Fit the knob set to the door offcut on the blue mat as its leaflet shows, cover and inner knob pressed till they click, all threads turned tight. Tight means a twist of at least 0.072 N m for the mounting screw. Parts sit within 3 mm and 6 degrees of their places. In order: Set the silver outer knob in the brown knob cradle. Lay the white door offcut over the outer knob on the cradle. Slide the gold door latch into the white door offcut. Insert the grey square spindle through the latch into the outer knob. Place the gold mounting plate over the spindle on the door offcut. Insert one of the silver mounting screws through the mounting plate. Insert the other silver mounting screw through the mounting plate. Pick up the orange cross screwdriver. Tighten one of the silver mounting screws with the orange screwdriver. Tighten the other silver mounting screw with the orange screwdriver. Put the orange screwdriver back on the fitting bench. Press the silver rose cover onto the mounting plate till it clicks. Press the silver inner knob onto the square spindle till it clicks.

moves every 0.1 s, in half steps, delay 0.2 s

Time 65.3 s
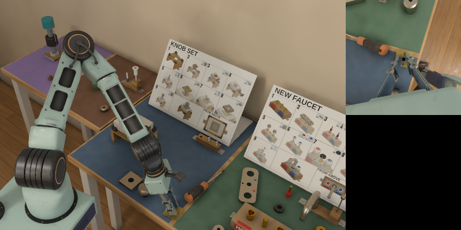C541 R505779456531595496487500401018e431660506

hold
R490460520
R479424543500502500500e413436471
R465424568500504500500e382454478
R458440591500504500500e366486488
R454446603498506501500e361510492
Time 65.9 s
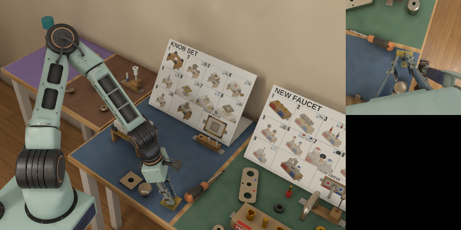C541 R501769462531595496486500401018e422653503

R451446602500506500500e371526490
R450450605500504500500
R451452607500504500500
R451456607500506500500
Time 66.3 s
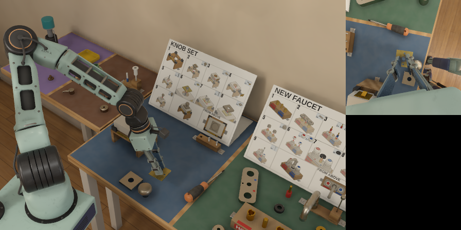C541 R490756485531595495482501402018e393654501

R451460607
R450462609501504502500
R448464612501506502500
R448468612502506499500
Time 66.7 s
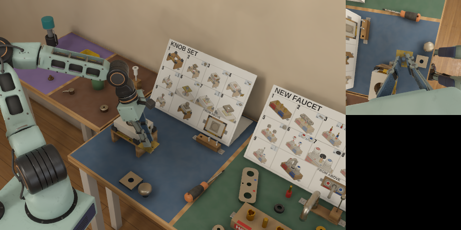C541 R479747508531595494479500402018e374661497

R450472609502504499500
R454486599503504501500
R463504581
R479508548
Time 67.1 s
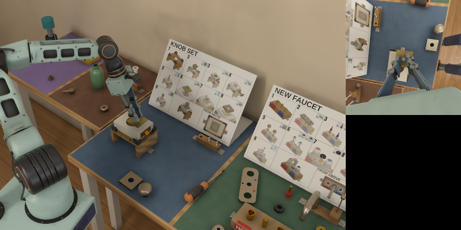C541 R467740532531595493475501403018e368668497

R493502515500500500500
hold
hold
hold
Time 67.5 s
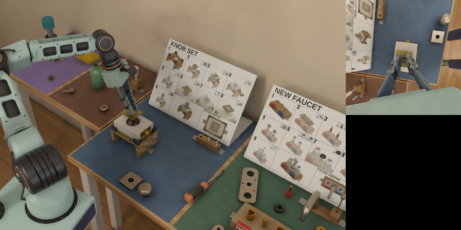C541 R463741540530595493474501403018e368671499

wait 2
R499502498
R499506498502500499500
R499510498
R500510500
R498510501
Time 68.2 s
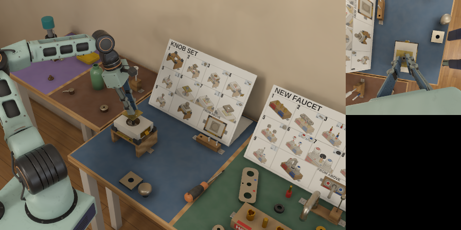C541 R463742540530595493474501403018e368671498

R500510500
R500508500
R500508500
R500510500
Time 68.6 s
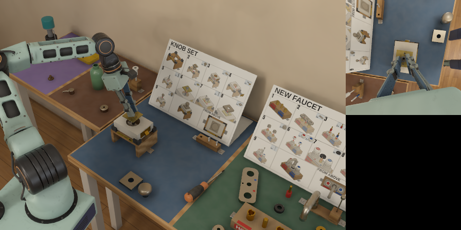C541 R463744540530595494474502403018e367672499

R500510500
R500510500
R500510500
R500508500
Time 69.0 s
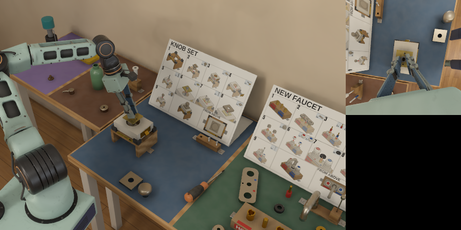C541 R463746540530595494474502403018e367673499

R500508500e499494498
R500510500e501488496
R500510500e502486495
R500508500e503488497
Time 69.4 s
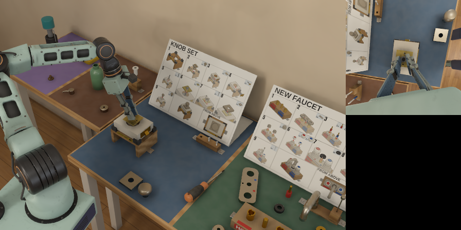C541 R463748540530595494474502403018e367674499

R500508500e499496498
R500510500e498502501
R498510501e498504501
R500508500
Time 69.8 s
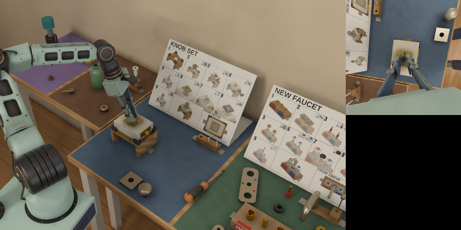C541 R463751540530595494474502403018e368672499

R500500500
hold
hold
hold
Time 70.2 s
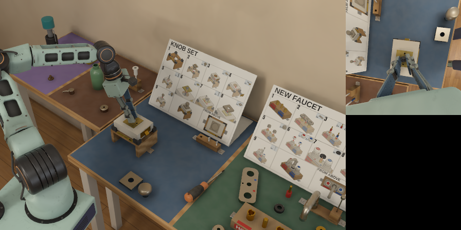C541 R463752540530595494474502403018e368672499

hold
hold
R500500500500500500516
hold
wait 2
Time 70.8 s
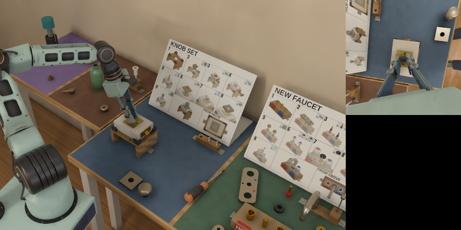C541 R463752540530595494474502403023e368672499

hold
hold
R500472500
R500444500504500499500
R503442501520498497500
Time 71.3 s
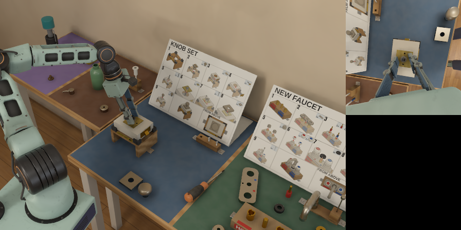C541 R463751540530595494474502403034e368672499

R506456500539496497500
R508462497552496496500
R508464497558496496500
R508464497562496495500
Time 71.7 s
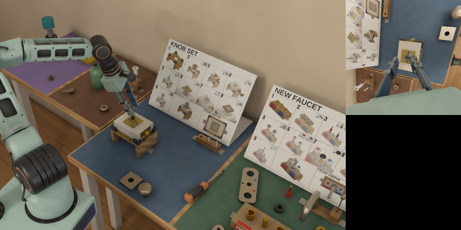C541 R464739540531594514476522405034e366663492

R509468497557498494500e513424430
R507480495534500494500e508462463
R504492499
R499500503500500500500
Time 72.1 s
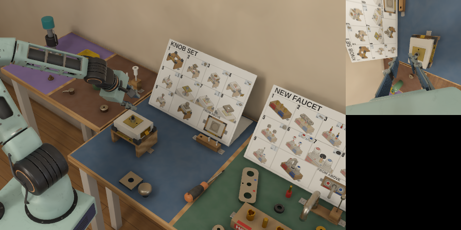C541 R466732539533579552479560423034e367644475

hold
hold
hold
R498496501499496498500
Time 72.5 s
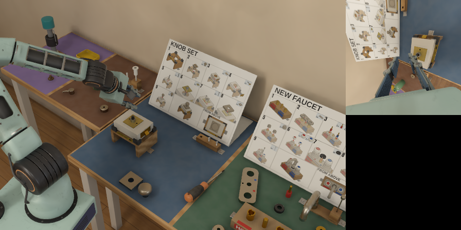C541 R466732539534578554479562424034e367642474

R498494501497492499500e509484488
R496490501497490499500e519474481
R496488501497486497500e524470477
R494484502496482495500e529466473
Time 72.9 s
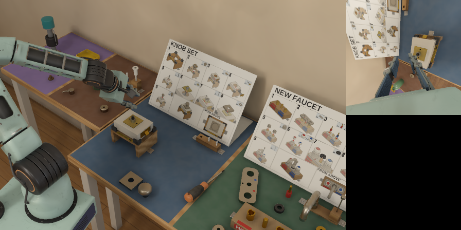C541 R465731539532578554483561422034e368641473

R494482502496478495500e535460468
R496478501496476495500e542456464
R496478501495474493500e549454457
R498478501497470491500e555454453
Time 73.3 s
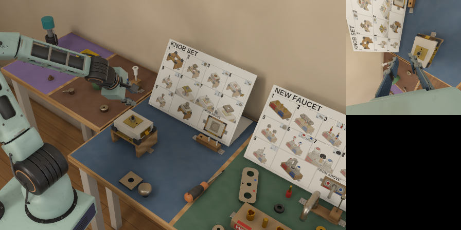C541 R464727539527578556496559419034e374633467

R500478500499468490500e565454449
R504476501499466490500e572458447
R507476502498464488500e580462444
R512476504502466487500e582466443
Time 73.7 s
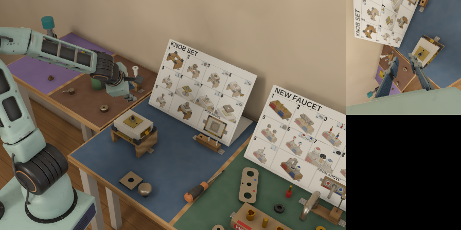C541 R464722539520578559519556420034e386623457

R518474509505472485500e587472441
R529470515510480486500e592480442
R540466524515492488500e593488446
R556466531519506493500
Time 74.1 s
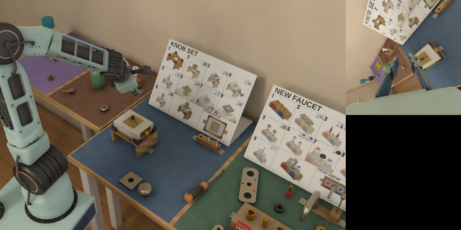C541 R468717541514575565543554428034e405616445

R570470535522524501500
R582480533520540508500e597512474
R581498520514548514500e588516490
R573520508507552519500e581520501
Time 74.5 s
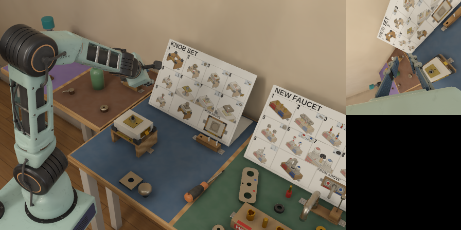C541 R481710547522565573537563432034e426615434

R561536493501552521500e575522507
R545552482497548520500e562522514
R530558477491542518500e554522519
R516560473487536517500
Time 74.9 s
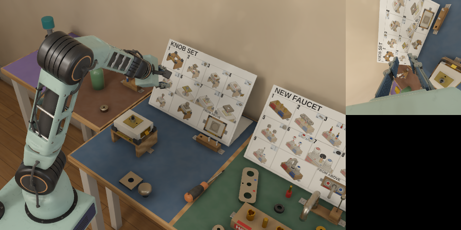C541 R496717547539567563501568427034e445619434

R507558472486530515500
R501550474488524513500
R498540477489518510500
R497530484492514507500
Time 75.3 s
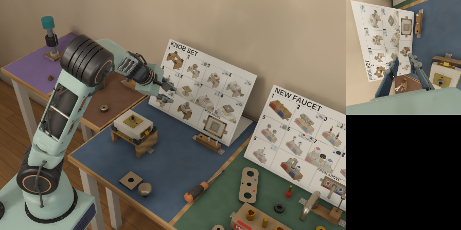C541 R499730542544578546474560424034e455624439

R497516491495508504500
R499506496
hold
hold
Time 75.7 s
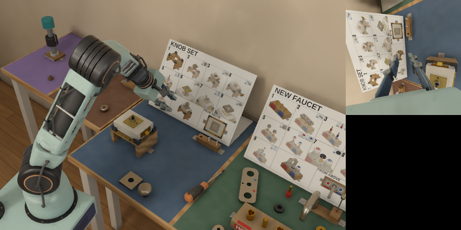C541 R499735539543582538464554424034e459626442

R546522498487506517500e570544499
R592546497474510535492e629592505
R612566494470512542500e636618518
R602566494474510539500e608622534
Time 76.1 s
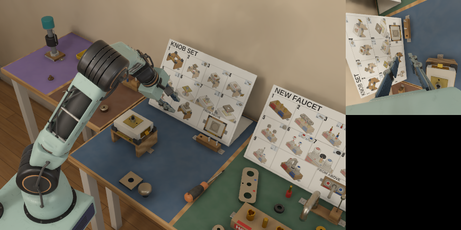C541 R505738538538588530458545422034e464629442

R594566494476510534500e581620550
R591570493478510529500e561620563
R575570495483508523500
R556566497486506515500
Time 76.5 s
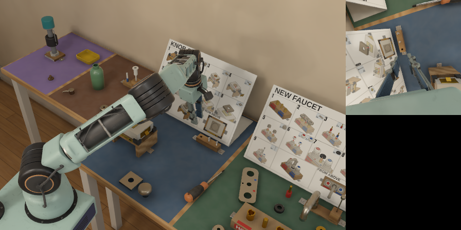C541 R527753537511599509442513419026e489656449

R534542499492504507500
R515516499
R504498501
hold
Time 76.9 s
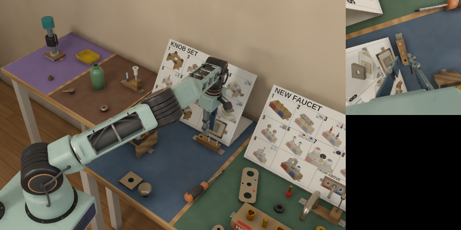C541 R537766536498600499439498421026e495677461

hold
hold
hold
R500498500
hold
